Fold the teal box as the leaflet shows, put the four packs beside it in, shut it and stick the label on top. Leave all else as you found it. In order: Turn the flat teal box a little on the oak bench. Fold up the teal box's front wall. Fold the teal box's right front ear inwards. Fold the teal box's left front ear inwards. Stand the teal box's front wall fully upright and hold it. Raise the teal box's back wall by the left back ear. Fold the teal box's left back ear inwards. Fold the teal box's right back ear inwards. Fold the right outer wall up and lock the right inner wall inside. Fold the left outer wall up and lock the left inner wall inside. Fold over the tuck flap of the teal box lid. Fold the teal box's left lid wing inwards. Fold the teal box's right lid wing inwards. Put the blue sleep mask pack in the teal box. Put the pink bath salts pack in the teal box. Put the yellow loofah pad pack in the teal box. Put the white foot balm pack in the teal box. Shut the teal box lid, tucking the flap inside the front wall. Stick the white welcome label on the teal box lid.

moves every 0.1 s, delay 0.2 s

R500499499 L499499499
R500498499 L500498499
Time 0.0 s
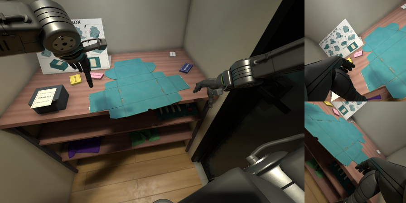C546 R554597347500600500460500592081t513490603i518589604m503590605r489590602l476588586e592500282 L446565343500600500540500408081t513510603i518411604m503410605r489410602l476412586e407512263 E475546

R500494498e500495501 L500494498e500495501
R499488498e501490501 L500488498e500489501
R499481498e501483502 L499482498e500482501
R499476499e500477502 L499476498e500477501
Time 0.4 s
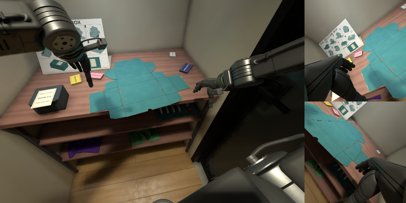C546 R554597347500600500460500592081t513490603i518589604m503590605r489590602l476588586e592500282 L446565343500600500540500408081t513510603i518411604m503410605r489410602l476412586e407512263 E475546

R500470499e496471501 L499471499e500474500
R500467499e493467499 L500467499e501472500
R500467498e492467499 L500468499e501473500
R500470498e495470500 L500470498e501474500
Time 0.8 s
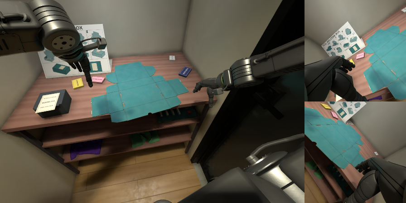C546 R554597347500600500460500592081t513490603i518589604m503590605r489590602l476588586e592501282 L446565343500600500540500408081t513510603i518411604m503410605r489410602l476412586e407513263 E475546

R499474499e499475502 L499474498e500475501
R499475499e500476502 L499474498e500475501
R500475499e501476502 L499475499e500476501
R500474498e500475501 L500474499e500475501
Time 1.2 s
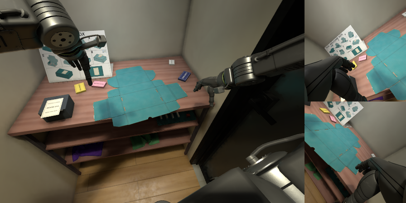C546 R554596347500600500460500592081t513490603i518589604m503590605r489590602l476588586e590499281 L446564343500600500540500408081t513510603i518411604m503410605r489410602l476412586e407513263 E475546

R500473498e499474501 L500473498e500475501
R499474498e500475502 L500474498e500475501
R499473499e499474502 L499474498e500475501
R499473499e499474502 L499474499e500475501
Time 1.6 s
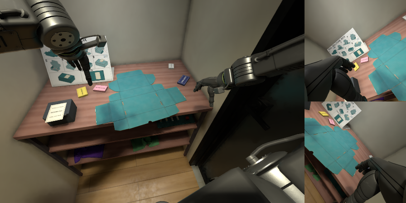C546 R554596347500600500460500592081t513490603i518589604m503590605r489590602l476588586e590499281 L446564343500600500540500408081t513510603i518411604m503410605r489410602l476412586e407513263 E475546

R500473499e500474502 L499474499e500475501
R500473498e500474501 L499473498e500474501
R500473498e500474501 L500473498e500474500
R499473498e499474501 L500473498e501474501
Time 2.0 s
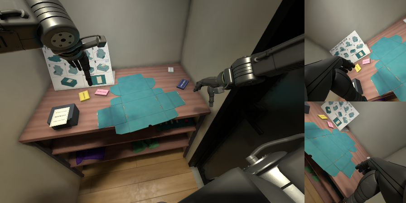C546 R554596347500600500460500592081t513490603i518589604m503590605r489590602l476588586e590498281 L446564343500600500540500408081t513510603i518411604m503410605r489410602l476412586e407512263 E475546

R499473499e499475502 L500474498e501475501
R499474499e500476502 L499475499e500475501
R500476499e503478503 L499476499e500476501
R500480498e508483504 L499480498e499477502
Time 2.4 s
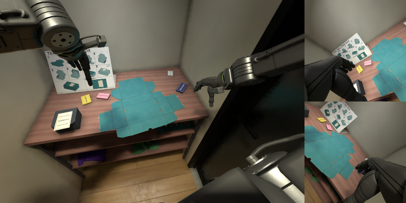C546 R554596347500600500460500592081t513490603i518589604m503590605r489590602l476588586e590499281 L446564343500600500540500408081t513510603i518411604m503410605r489410602l476412586e407513263 E475546

R500485498e507488504 L500485498e499482502
Re504494503
hold
hold
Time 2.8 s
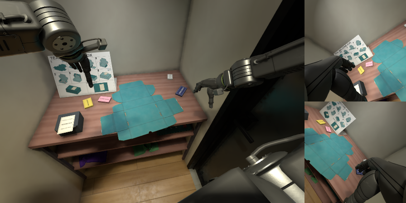C546 R555598347500600500460500592081t513490603i518589604m503590605r489590602l476588586e592500282 L446566343500600500540500408081t513510603i518411604m503410605r489410602l476412586e407513263 E475546

hold
B501501498
B506506490
B513513478
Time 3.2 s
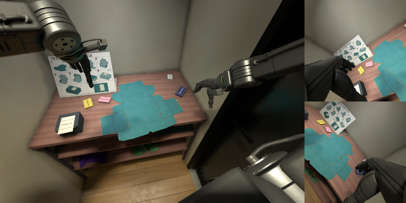C546 R554597347500600500460500592081t513490603i518589604m503590605r489590602l476588586e592500282 L446566343500600500540500408081t513510603i518411604m503410605r489410602l476412586e407512263 E475546

B520521465
B527527454
B533532445
B538536437
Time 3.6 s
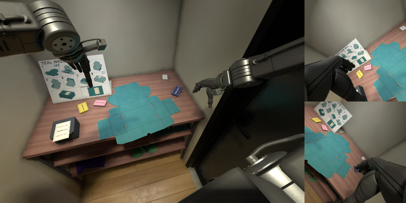C546 R554598347500600500460500592081t513490603i518589604m503590605r489590602l476588586e590500283 L446565343500600500540500408081t513510603i518411604m503410605r489410602l476412586e405513263 E475546

B542540431
B544542426
L500499499 B546542424
B546542424
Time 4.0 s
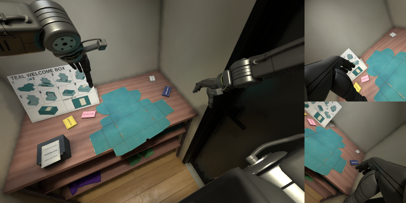C546 R554597347500600500460500592081t513490603i518589604m503590605r489590602l476588586e593500284 L446566343500600500540500408081t513510603i518411604m503410605r489410602l476412586e409513260 E475546

B544541427
B541539431
B538536437
B533532445
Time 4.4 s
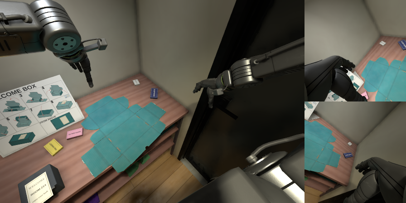C546 R555597347500600500460500592081t513490603i518589604m503590605r489590602l476588586e594500283 L447566343500600500540500408081t513510603i518411604m503410605r489410602l476412586e410512259 E475546

B527526455
B520520466
B513513477
B505506489
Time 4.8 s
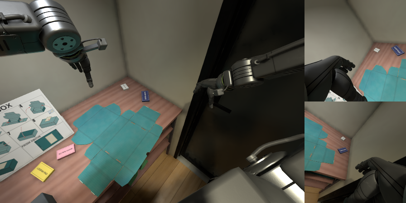C546 R555597346500600500460500592081t513490603i518589604m503590605r489590602l476588586e594500281 L447566343500600500540500408081t513510603i518411604m503410605r489410602l476412586e408512262 E475546

hold
hold
hold
hold
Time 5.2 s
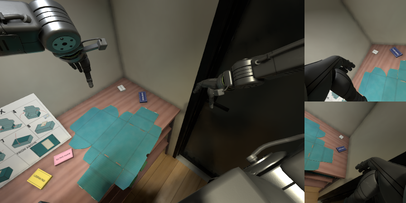C546 R555597346500600500460500592081t513490603i518589604m503590605r489590602l476588586e593500280 L447565343500600500540500408081t513510603i518411604m503410605r489410602l476412586e408512262 E475546

hold
hold
hold
hold
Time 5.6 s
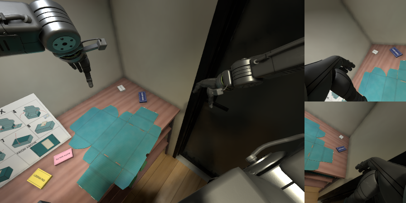C546 R554597347500600500460500592081t513490603i518589604m503590605r489590602l476588586e592500281 L446566343500600500540500408081t513510603i518411604m503410605r489410602l476412586e407512263 E475546

hold
hold
hold
E501500
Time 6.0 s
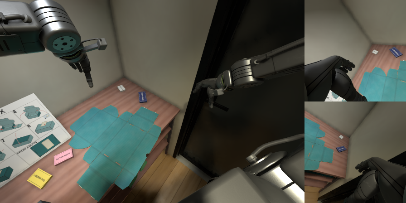C546 R554597347500600500460500592081t513490603i518589604m503590605r489590602l476588586e592500282 L446565343500600500540500408081t513510603i518411604m503410605r489410602l476412586e407512263 E475546

E514504
E542513
E572523
E592529
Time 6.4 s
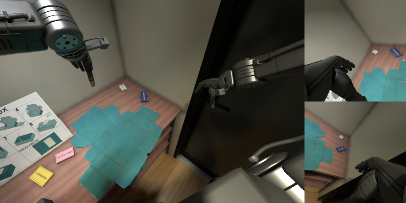C547 R558597345500600500463500593081t513490603i518589604m503590605r489590602l476588586e594500279 L450565345500600500537500407081t513510603i518411604m503410605r489410602l476412586e408512266 E477546

E590528
E567520
hold
hold
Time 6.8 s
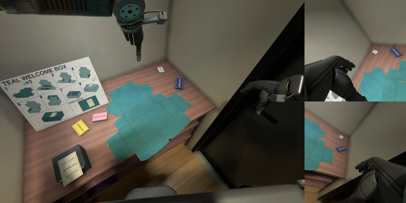C553 R595595318500600500498500600081t513490603i518589604m503590605r489590602l476588586e605498243 L494563356500600500502500400081t513510603i518411604m503410605r489410602l476412586e427510297 E498553

hold
hold
hold
hold
hold
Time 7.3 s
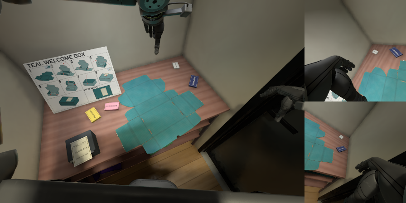C555 R602595309500600500507500600081t513490603i518589604m503590605r489590602l476588586e606497234 L505563356500600500493500400081t513510603i518411604m503410605r489410602l476412586e433509303 E503554

hold
R500500501501499499500
R502502504502498499500
R505505509503496498500e516518499
R508508513504495497500e523527498
R510512517505494495500e529537497
R511516520505493494500e532547497
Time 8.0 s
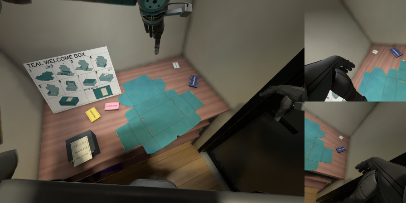C555 R603595311501600501505499600081t513490603i518589604m503590605r489590602l476588586e608500233 L505563356500600500493500400081t513510603i518411604m503410605r489410602l476412586e433509303 E503554

R512520522505492494500e533557497
R512524524505491494500e533568497
R510530525505491494500e530576498
R507536525503491494500e524584503
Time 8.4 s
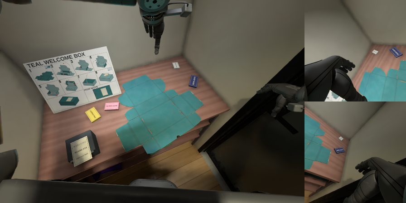C555 R608601318507600507496493600081t513490603i518589604m503590605r489590602l476588586e618514232 L505562356500600500493500400081t513510603i518411604m503410605r489410602l476412586e433509303 E503554

R501543524501490494500e516591506
R495548523500489495500e507595507
R487550522499488497500e496599511
R477548524499487499500e486595515
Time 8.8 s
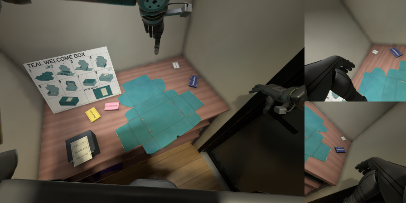C555 R611613327512599511484491598081t513490603i518589604m503590605r489590602l476588586e627541233 L505562356500600500493500400081t513510603i518411604m503410605r489410602l476412586e432509303 E503554

R468547524499485501500e475593519
R460544524499483503500e466587522
R453541523500482505500e458580524
R447536521501481507500e453570525
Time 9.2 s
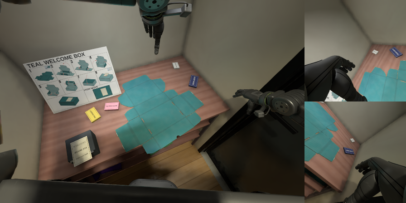C555 R605630335512599512469493595081t513490603i518589604m503590605r489590602l476588586e624574237 L505563356500600500493500400081t513510603i518411604m503410605r489410602l476412586e432509303 E503554

R442531519502481509500e450560525
R440525516502481509500e449550524
R441520514503483509500e451541522
R446515511504484508500e455532519
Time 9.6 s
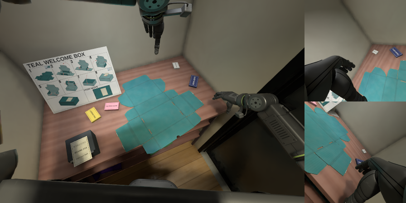C555 R589644344501599513450489586081t513490603i518589604m503590605r489590602l476588586e609599245 L505563356500600500493500400081t513510603i518411604m503410605r489410602l476412586e433509303 E503554

R452511508504486507500e461524516
R461507505503489506500e468517513
R471505503502492505500e477512509
R482502501e486507506
